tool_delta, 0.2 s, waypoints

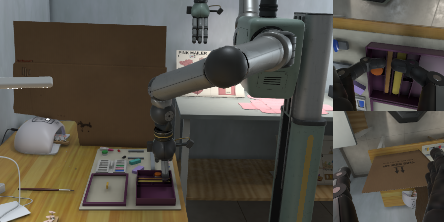R 143 132 1673, 0 100 0, -2 0 -100, 126, tips 0 -75 145, 23 74 147, 0 74 147, -23 74 147. L 13 543 1159, 6 99 16, 5 15 -99, 7, tips 0 13 129, 23 -99 132, 0 -11 131, -23 -97 134. Base. Camera 565, 1 27 96, 100 -3 0

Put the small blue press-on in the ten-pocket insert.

R500500500 L500500498500500500501t500501500i500497497m500500500r500495495 B500500500
